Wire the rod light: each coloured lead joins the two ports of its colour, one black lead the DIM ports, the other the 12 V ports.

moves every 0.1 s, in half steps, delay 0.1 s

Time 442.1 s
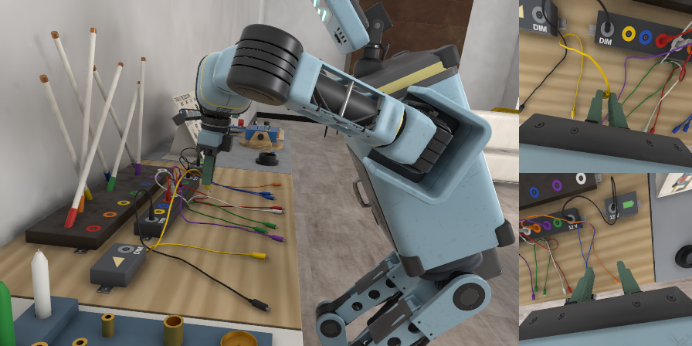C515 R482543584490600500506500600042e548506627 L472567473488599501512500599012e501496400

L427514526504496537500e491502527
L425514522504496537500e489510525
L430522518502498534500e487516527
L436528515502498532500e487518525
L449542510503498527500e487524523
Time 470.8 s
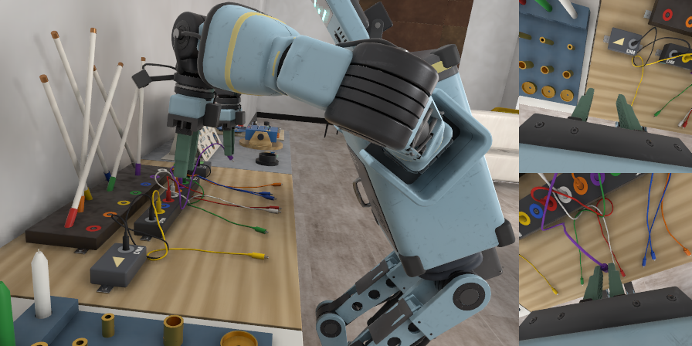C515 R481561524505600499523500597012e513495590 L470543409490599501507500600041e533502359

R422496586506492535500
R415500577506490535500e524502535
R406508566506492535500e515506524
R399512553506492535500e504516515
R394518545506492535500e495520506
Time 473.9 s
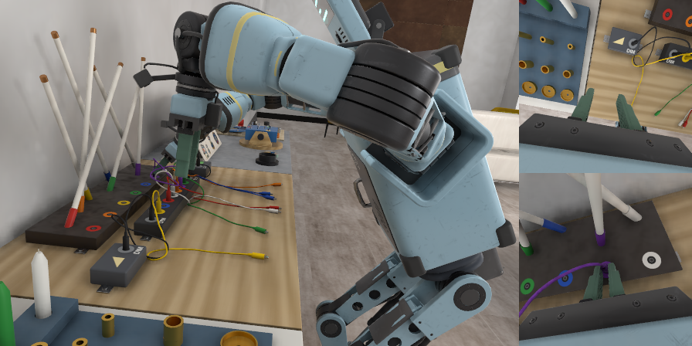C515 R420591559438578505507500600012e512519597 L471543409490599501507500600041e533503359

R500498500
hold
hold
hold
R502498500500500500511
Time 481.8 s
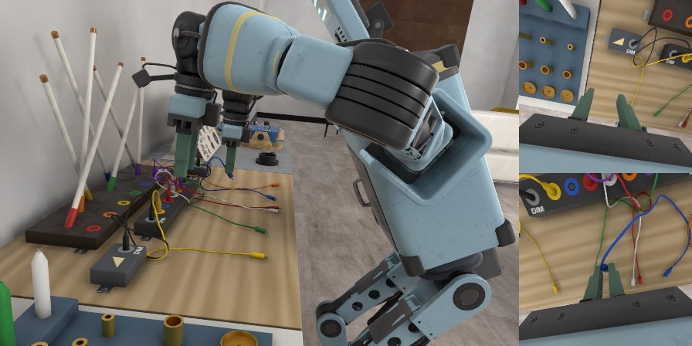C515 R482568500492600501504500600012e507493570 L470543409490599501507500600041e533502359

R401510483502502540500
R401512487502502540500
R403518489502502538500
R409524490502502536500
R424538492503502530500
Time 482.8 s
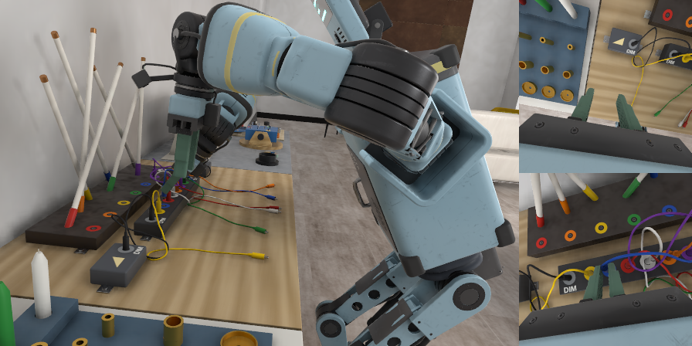C515 R443583493442582504507500600012e502503553 L470543409490599501507500600041e533502359

hold
hold
hold
hold
R500510502500500502500
R500520504e498506496
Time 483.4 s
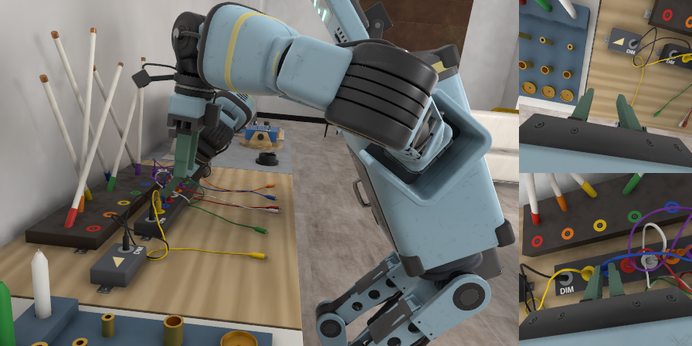C515 R443585493442582504507500600012e502504553 L470543409490599501507500600041e533502359

R500524502
R500522500
R500528502
R500534502
R500534502
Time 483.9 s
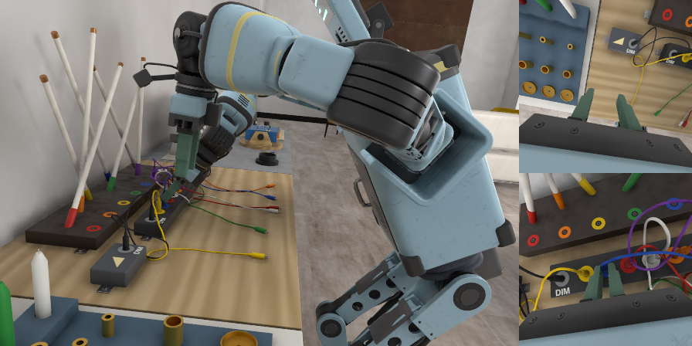C515 R443589493440580504507500600012e501505552 L471543409490599501507500600041e533502359

R500524502
R500510500
R500498500
R500496500
hold
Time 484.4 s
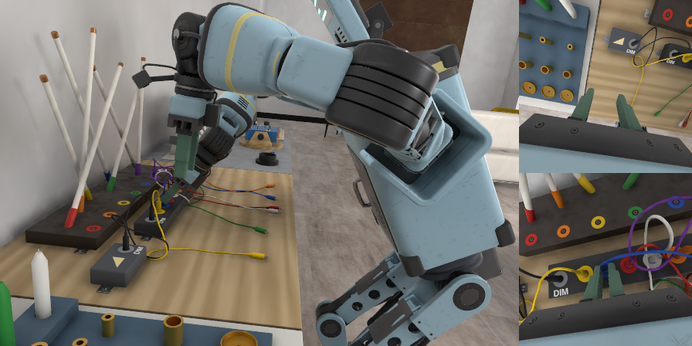C515 R443590493441581504507500600012e501506552 L470543409490600501507500600041e533502359

hold
hold
R502496500500500500511 L511510511499500492500
R502492500 L524520523498500482500
R510478501 L534530534499500474500
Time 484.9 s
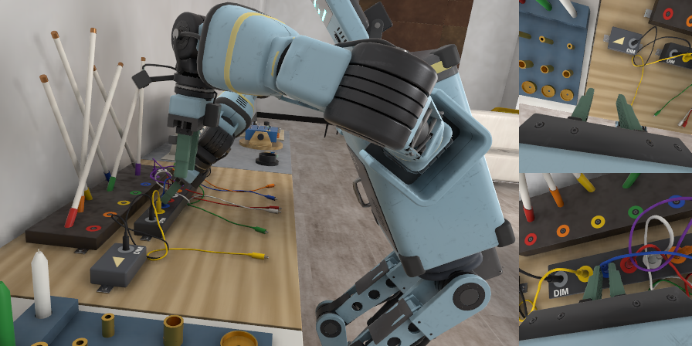C515 R443589493442581504507500600020e501506552 L471544410492600500507500600041e532502359

R520460500 L542536541498500468500
R528440503500500498500 L545538545498500464500
R529428507501500494504 L545538545498500464500
R530416515499500488500e523440531 L547540546498500464500
R531414528500500486500 L547540546498500464500
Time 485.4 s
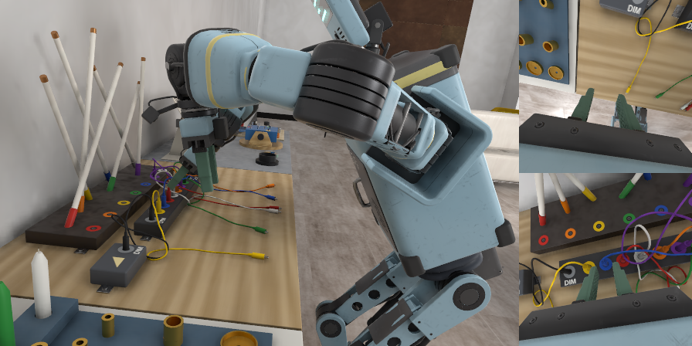C515 R448576494443582504507500600027e504497556 L482553421522597498507500600041e523503366

R533424548500500486500 L545538545498500464500
R535438568500500484503 L545540545498500464500e460514538
R533456584500500484500 L545540545498500464500e462516538
R532470592500500486500 L545542545498500464500
R532478596498502486500 L542546541498500464500
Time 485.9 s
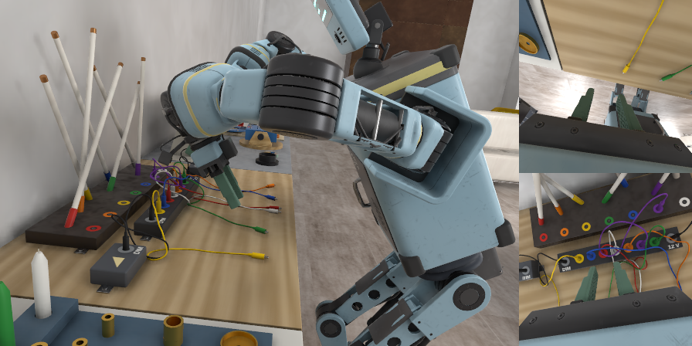C515 R457557509455589503507500600030e512485574 L495564433554584496507500600041e512506375

R531480598498502484504 L538552538498500464500
R531482598500500484500 L534556534498498466500
R532482596500500486500e545522587 L529558527500498468500
R532482596500500486500 L520552518500500478500
R531484598500500484504 L513540511499500490500
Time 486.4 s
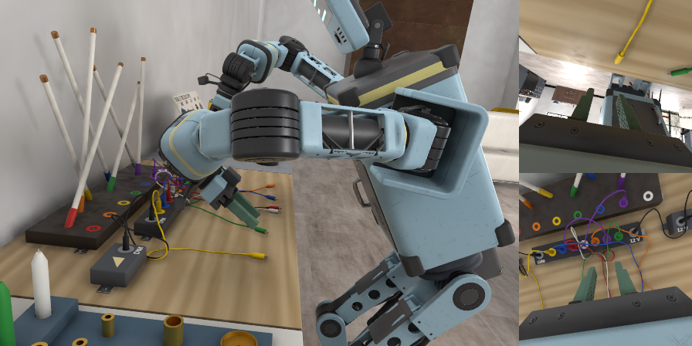C515 R466552535467594502507501600034e524487599 L505579443579561495507500600041e502519386

R531482598500500484500e551530568 L507524507
R532482596500500486500e549542566 L502510502
R532482596500500486500e548542558
R531482598500500486504e553526548
R530482596502500486500e550522540
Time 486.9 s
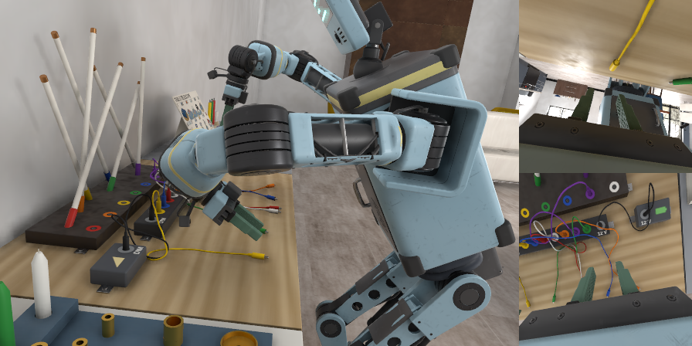C515 R475547562480598501507501600038e538496618 L507584445582557495507500600041e501523388

R528482588502500486500e539530532
R522488571
R515492550500502496500
R507494525
R503498506500500498500
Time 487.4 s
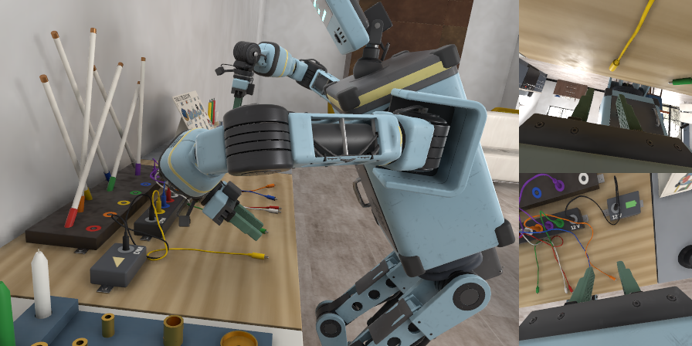C515 R482543583489599501507500600042e549502627 L507584445582557495507500600041e501523388

hold
hold
L502522504500506500484e492504515
L501544506500510500500
L501552506500510500500
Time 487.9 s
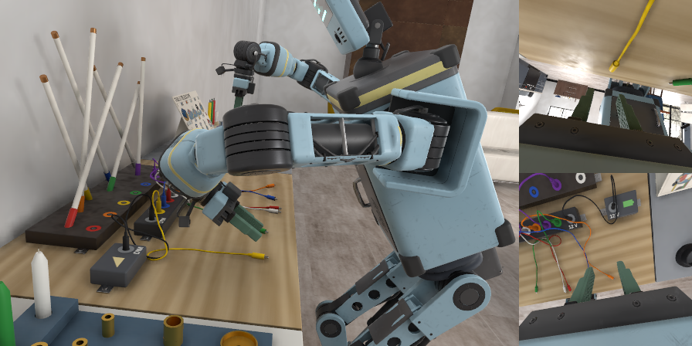C515 R483543584490600501507500600042e550503627 L507586445581558493508500600036e500524390

L500552504500508500500
L500546502
L500538500
L500520500
L500506500
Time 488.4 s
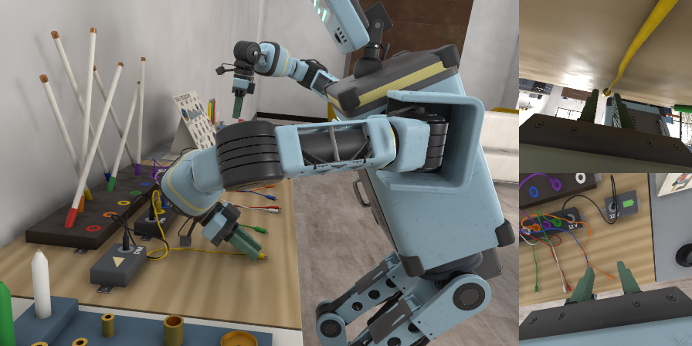C515 R483543584490600501507500600042e550503627 L507599446581557488514500599025e498531395

L500506500500500502475
hold
hold
hold
hold
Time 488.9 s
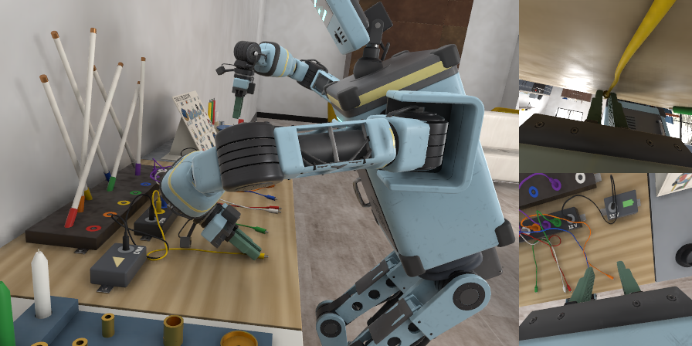C515 R483543584490600501507500600042e550503627 L507599447581557489514500599012e498532395

hold
L496482496499500506500
L494456499500500514500e506456481
R500498500 L489428505504500523500e511432473
L489416507505498529500
L485410508505498531500
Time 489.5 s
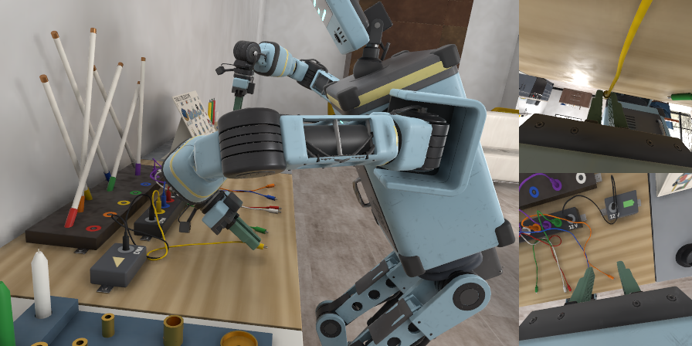C515 R483543584490600501507500600042e550502627 L506590447575565489514500599012e499523392

L480412514504498533500
L469418525504498533500
L458428536504498533500e507440511
L446446550504498535500
L437462559504498537500
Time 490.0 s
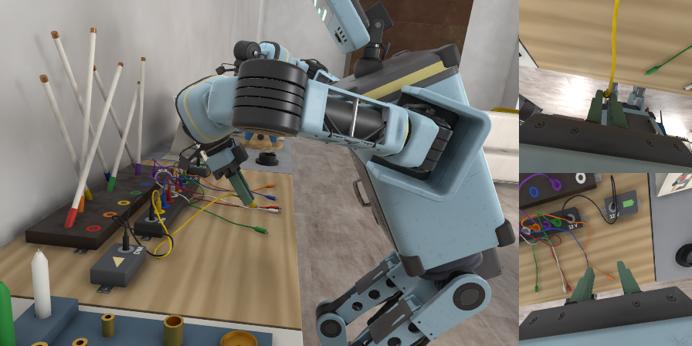C515 R483543584490600501507500600042e550502627 L499568452552585494512500599012e503506388

L430476565504498537500
L426486566504500537500
L428490568504500537500e486476557
L426490568504498539500e490474555
L424492564504498539500e490482553
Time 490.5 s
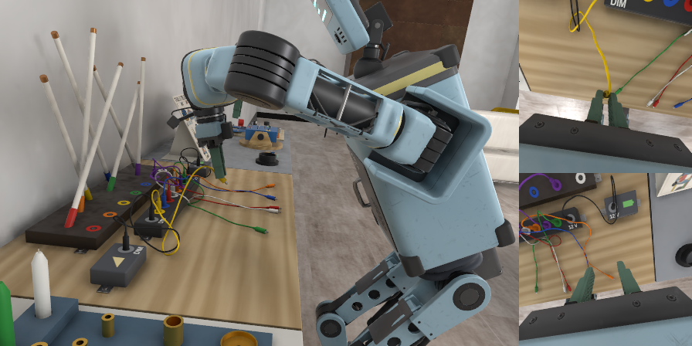C515 R483543584490600501507500600042e550502627 L480561470520598498511500599012e500498401

L421496560504498537500e490490551
L414502551504498537500e493492547
L411508542504498539500e493496544
L408512534504498539500e492506535
L404516528504498539500e492508533
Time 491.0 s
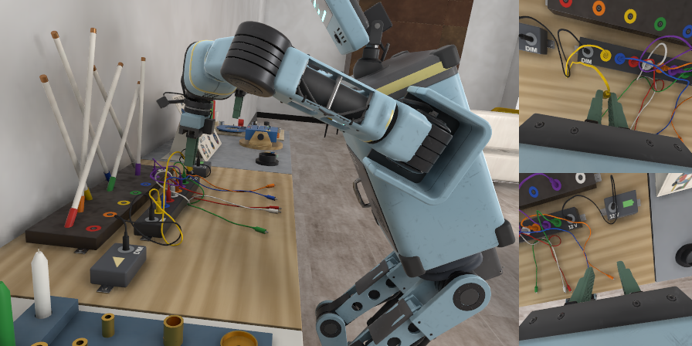C515 R483543584490600501507500600042e549503627 L458560485485599501509500600012e497495415

L403520521504498539500
L403522519502500538500
L404524515502500536500
L406526516502498534500e492526535
L416538515501498524500
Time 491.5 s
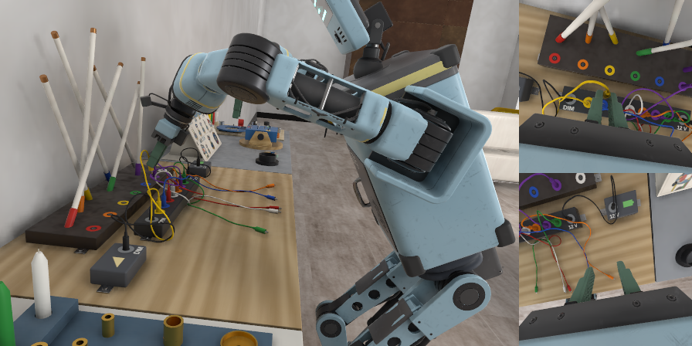C515 R483543584490600501507500600042e550502627 L432565492452588503508500600012e495500424

L430550512
L455562505
L478568502
L492564499500500502500
L498550498e497524508
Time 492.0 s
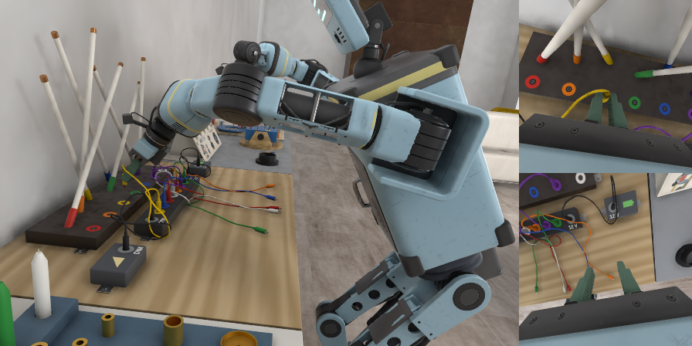C515 R483543584490600501507500600042e550503627 L416578495443582504507500600012e492512434

L500530498e499510506
L500512500
hold
hold
hold
L500510500
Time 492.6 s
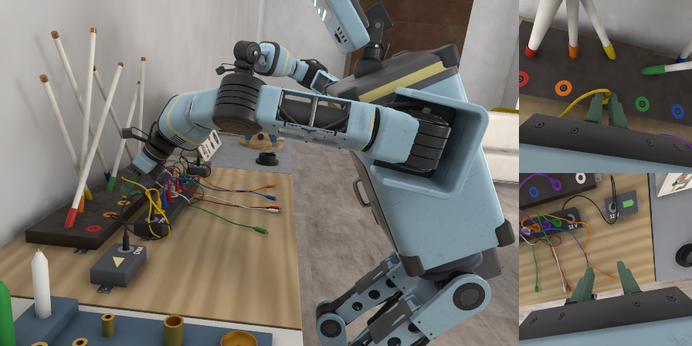C515 R483543584490600501507500600042e550502627 L416585495443582504507500600012e492516435

L500522502500500502500
L500526502
L500524500
L500530500
L500536500
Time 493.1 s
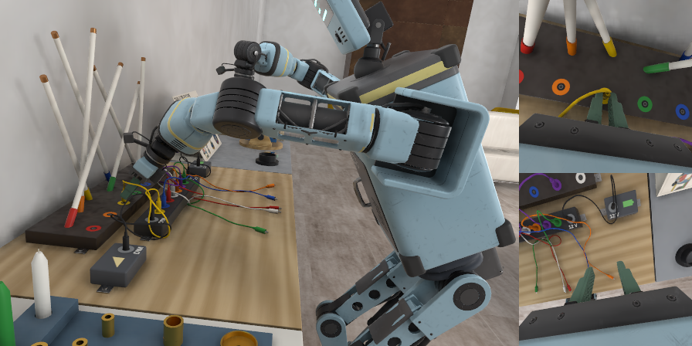C515 R483542584490600501507500600042e550502627 L416588495441581504507500600012e492518436

L500534500
L500526500
L500514500
L500502500
L500500500
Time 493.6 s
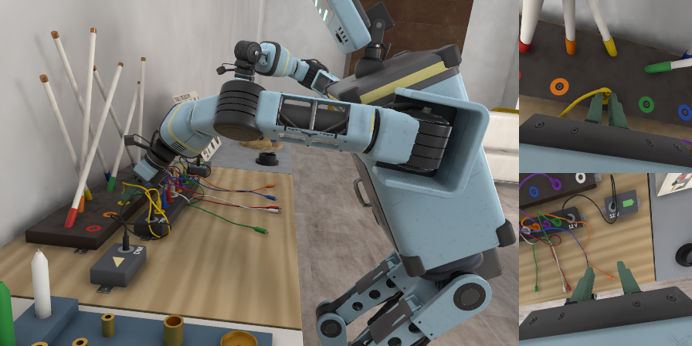C515 R483543584490600501507500600042e550503627 L416590495441580504507500600012e492519436

hold
hold
L500498500
hold
hold
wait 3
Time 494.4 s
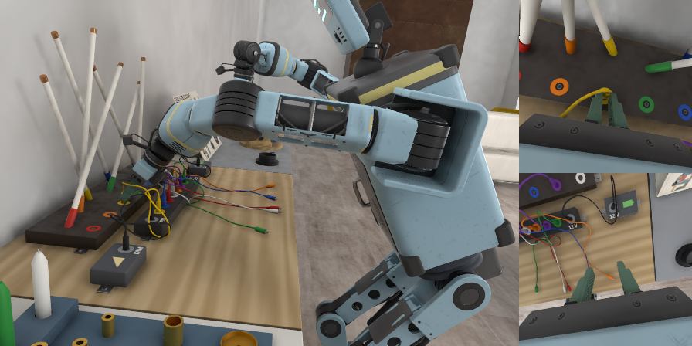C515 R483543584490600501507500600042e550502627 L416590495442582504507500600012e491519436

R509508491499504494500 L502496500500500500511
R520518480500506484500 L502494500
R529528471499510476500 L510478499
R536532464497512472500 L519458496e502460486
R540536462495512469500 L525438495500500496500e504448478
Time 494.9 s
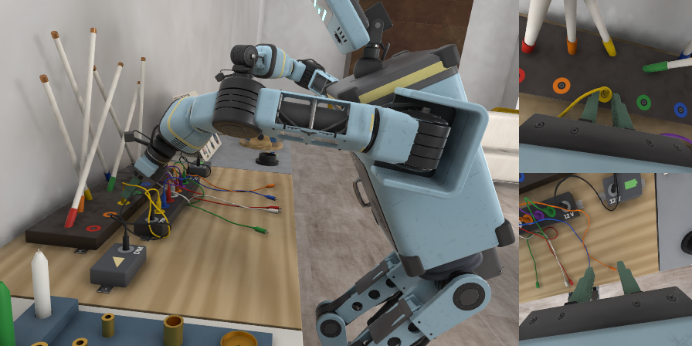C515 R487547579504600500513500599042e547502625 L417586495442581504507500600023e492517435

R541536460493512469500e485504494 L529428491501500492504e507446473
R541536460494514467500 L532418483499500490500
R539536460494514467500 L535412474499500488500
R539536460491514469500 L541424454500500484500
R541536460491514469500 L545438437498500484503e520454432
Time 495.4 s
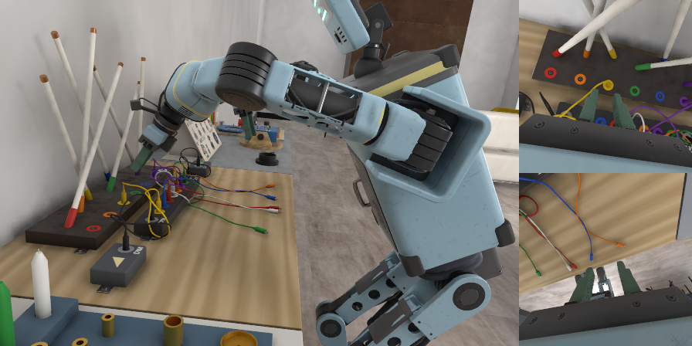C515 R498557568532594492525500597042e540504622 L426565490449586504507500600027e494502426

R541536460491512469500 L547456423498500486500e523462424
R539536460489512469500 L548470413500500486500e525472416
R539538460487514468500 L550478409500500484500e530480413
R538540462487514470500 L551482407498500484504
R536544466487512470500 L548484409498500484500
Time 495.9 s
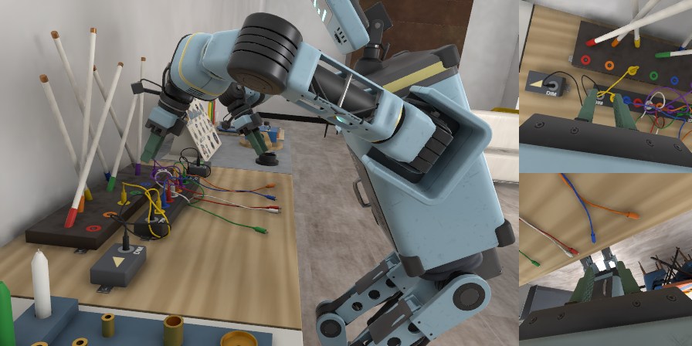C515 R509567557557579477537500593042e535510620 L439554468461592503507500600033e501493404

R532548469487514470500 L548484409500500484500
R525552473487514472500e488536497 L549484407500500484500e545496423
R523552478487512476500e487534492 L549482407498498486504
R516546484492508485500e489530493 L551482407498498486500
R511538489497504494500 L551484407498500484500
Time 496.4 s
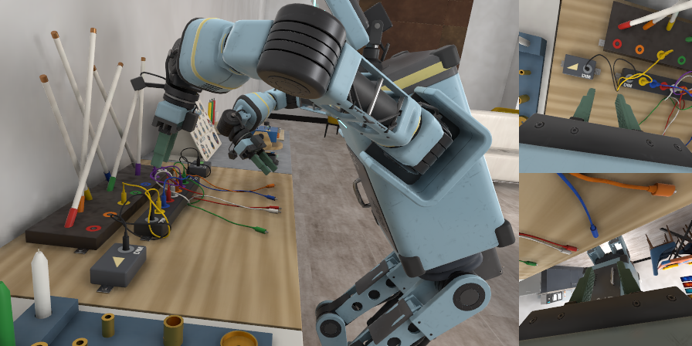C515 R517581550571559462547500588042e531520619 L453549443473596502507500600038e512492383

R505522494498502498500 L549482407500500484500e548524435
R502510498 L548484409500500484504e545540437
L548484411498500486500e546536445
L546484415498500486500e548526453
L536486432e542516464
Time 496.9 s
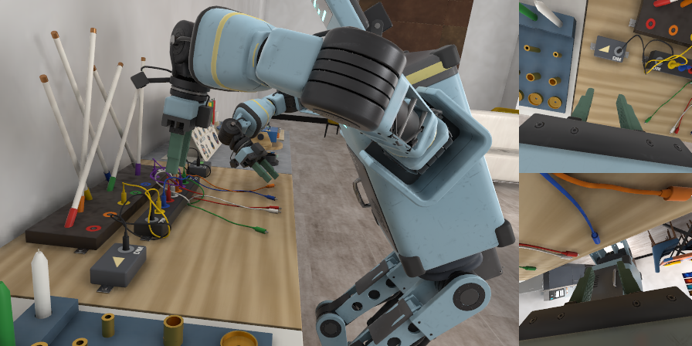C515 R518585548572557460549500587042e531524619 L466544418487599501507500600042e526499365

L523492452498498496500
L513498475
L503498492500500498500
hold
L500500500
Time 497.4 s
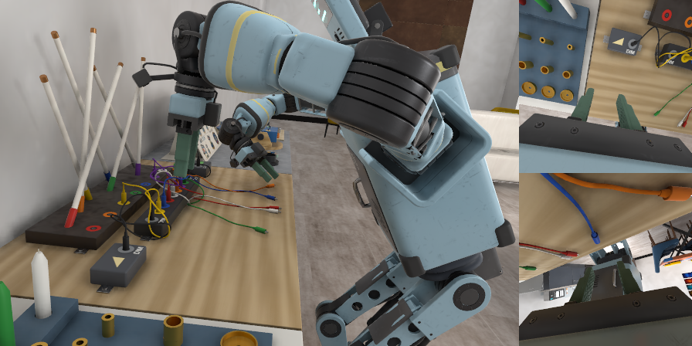C515 R518585549571557460549500587042e531524619 L470543409490599501507500600042e533502359

hold
hold
hold
L500502500
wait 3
R498522496500502500483
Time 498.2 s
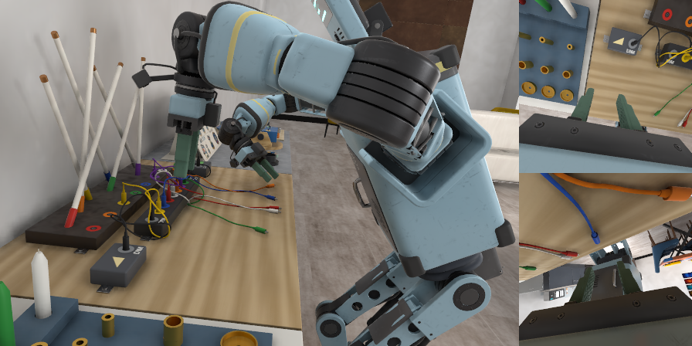C515 R518585549571558460549500587042e531524619 L470543409490599501507500600042e533502359

R499544492500504500500
R499556492500504500500
R497554494500504500500
R498548496
R500536498e491512491
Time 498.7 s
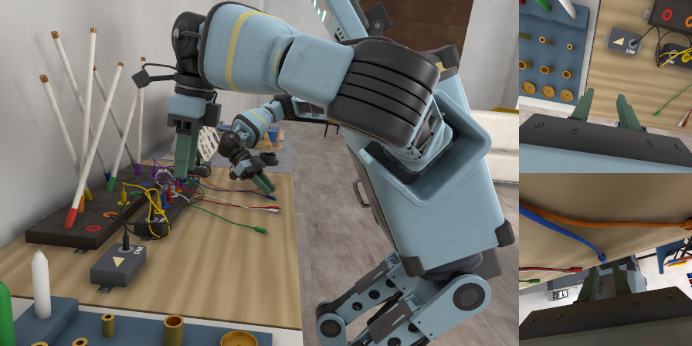C515 R518597547570557458551500586025e529529617 L470543409490600501507500600042e533502359

R500520500
hold
R498506500500502500475
hold
R500506500500500502500
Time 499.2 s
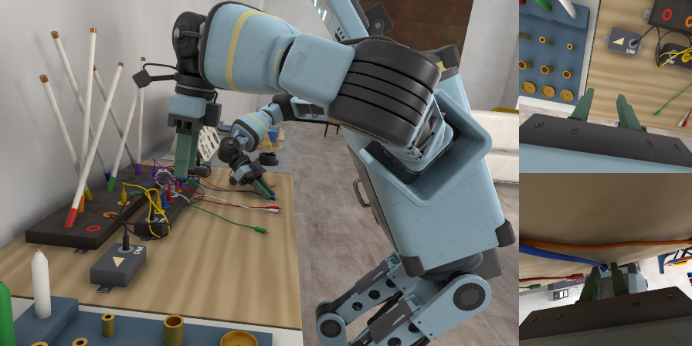C515 R518600547571556458552500586013e528531616 L471543409490599501507500600042e533502359

hold
hold
hold
R496482498503500506500
R492456497507498513500
R490430499510494519500
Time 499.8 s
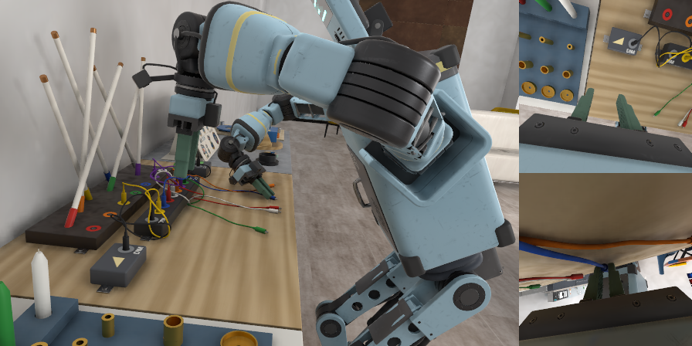C515 R518599547570558459551500586012e528530616 L470543409490600501507500600042e533502359

R490420499515490526500e509434507
R486416498517490528500
R480418498515490528500
R468422494513490530500
R455428491515490530500
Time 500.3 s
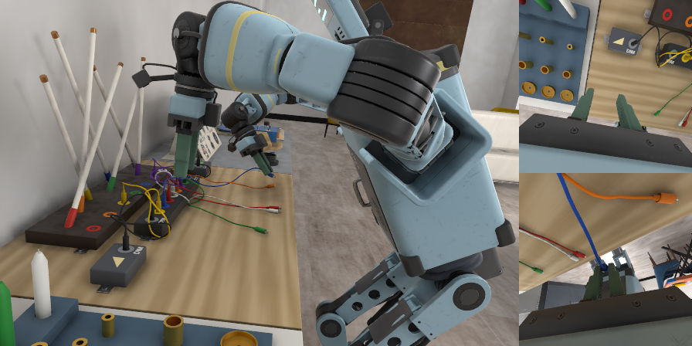C515 R514578546556578472544500590012e531515618 L470543409490600501507500600042e533501359

R437442487515488532500e477448467
R423458483514488534500e472448459
R416472480512490534500
R412482480512490534500
R410488480512488534500
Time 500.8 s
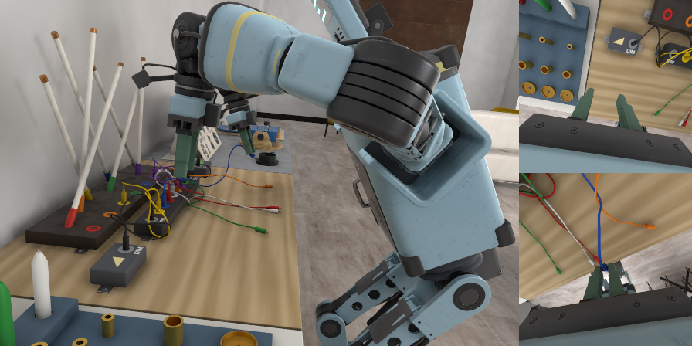C515 R496564543532594488535500594012e525502609 L470543409490600501507500600042e533502359

R410490480510488535500e475474457
R409492482510490537500
R409496486510490537500
R407502490508488537500
R406506494506488537500
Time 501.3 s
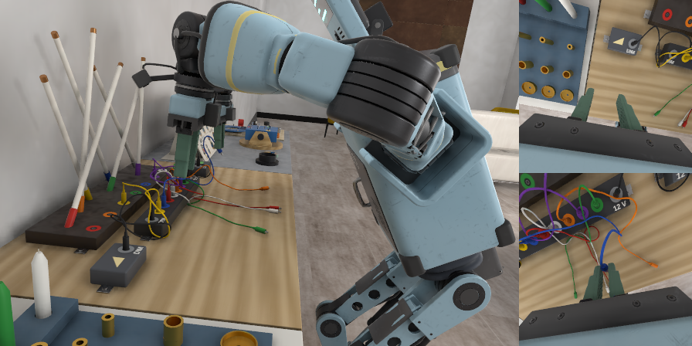C515 R471561538500600501525499597012e518496598 L470543409490599501507500600042e533501359

R406512496506490537500e485502476
R408516498506490537500
R407518500506488537500
R407520504506488537500
R407522504504490537500
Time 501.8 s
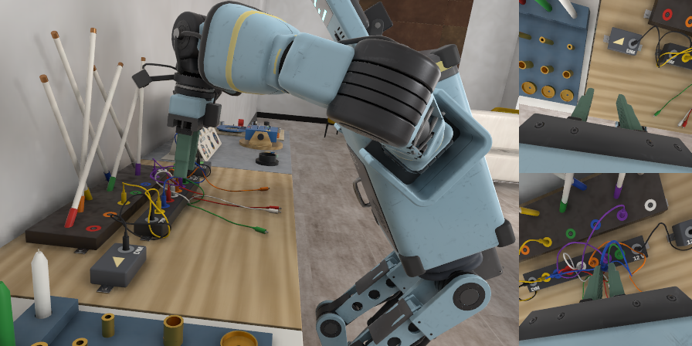C515 R445564537467594505514500599012e513498591 L470543409490599501507500600042e533501359

R411526502502490534500
R417536501501492524500e480532478
R425548502500496514500e476536467
R449560502
R475570503
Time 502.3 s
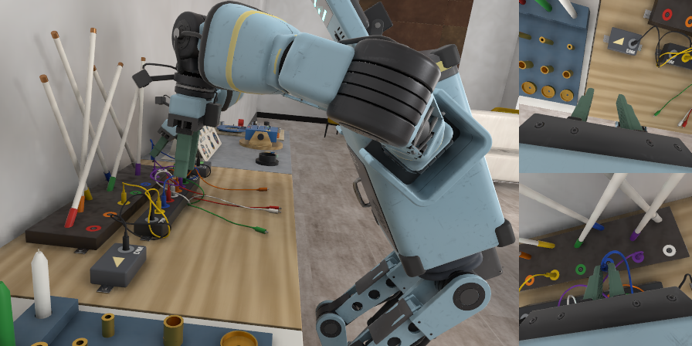C515 R422572537444583504507500600012e507506585 L470543409490599501507500600042e533501359

R494566503
R498552502
R500532500
R500514500
hold
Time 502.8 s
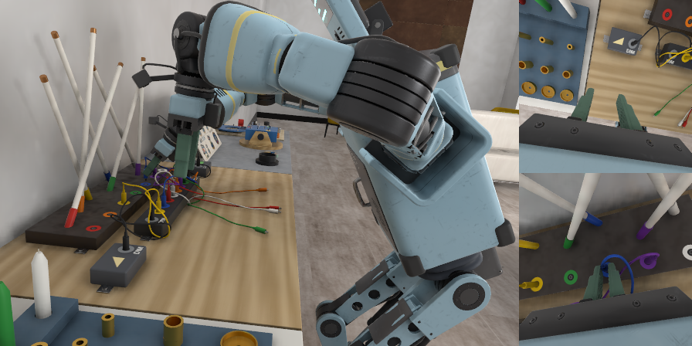C515 R418586537443582504507500600012e505515582 L470543409490600501507500600042e533501359

hold
hold
hold
hold
hold
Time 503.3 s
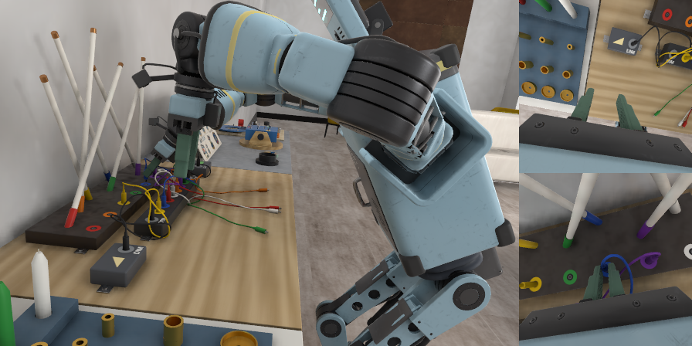C515 R419587537443582504507500600012e505515582 L470543409490599501507500600042e533501359

hold
hold
hold
hold
R500508500
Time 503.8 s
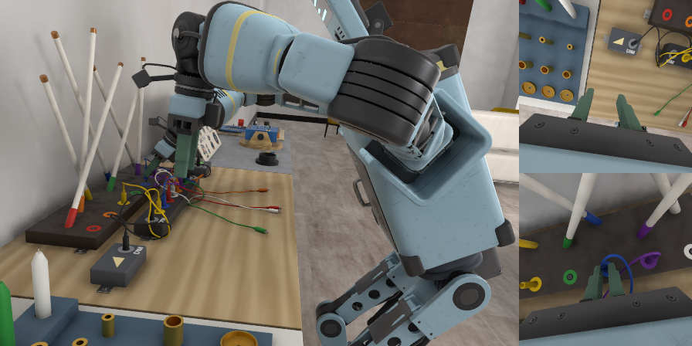C515 R419587537443582504507500600012e505515582 L470543409490599501507500600042e533501359

R500518500
R500522500
R500518500
R500512500
R500510500500500500500
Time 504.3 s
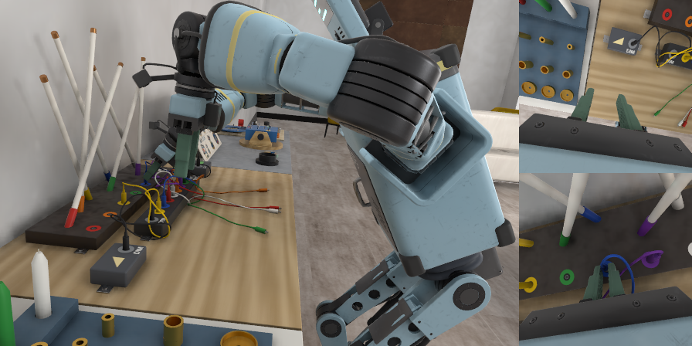C515 R419590538443582504507500600012e505517582 L471543409490599501507500600042e533501359

hold
hold
R500516500
R498522500
R498528500
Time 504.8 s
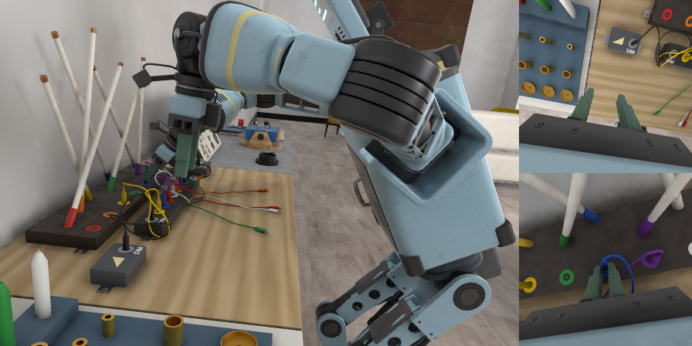C515 R419590538442582504507500600012e505517582 L471543409490599501507500600042e533501359

R498530500
R500526500
R500522500
R500512500
R500500500
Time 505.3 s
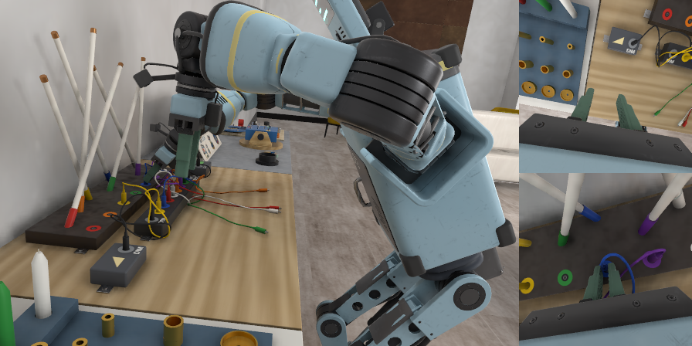C515 R419591538442581504507500600012e504518582 L471543409490599501507500600042e533501359

R500496498
hold
hold
hold
R500496500500500500511
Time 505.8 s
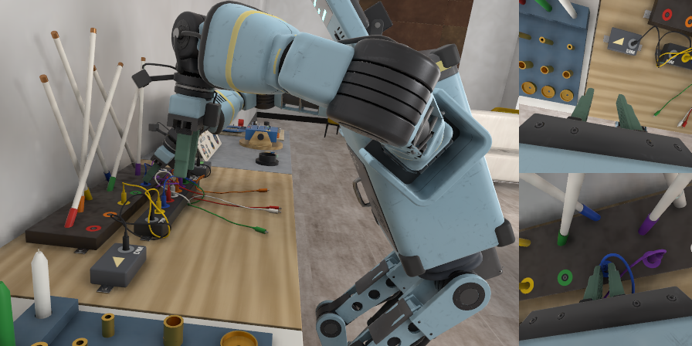C515 R419591538443582504507500600012e504518582 L470543409490600501507500600042e533501359

hold
R502500500
hold
R502498502
R510480501
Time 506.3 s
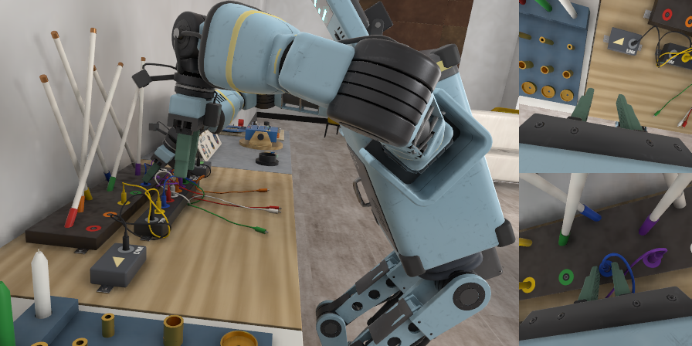C515 R419591537443582504507500600023e504518582 L470543409490599501507500600042e533501359

R518458498
R525440497499502492500 L500500500
R529430495498506482503
R531422491497508473500
R538422486496508467500
